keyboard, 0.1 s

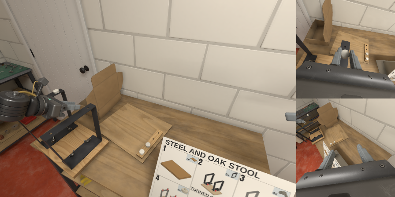R 391 251 280, -47 57 67, 82 0 57, 70. L -316 396 474, 43 57 70, 85 0 -52, 25. Base. Camera 723, 0 60 80, 100 0 0

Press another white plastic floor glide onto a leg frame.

L> f1 x25
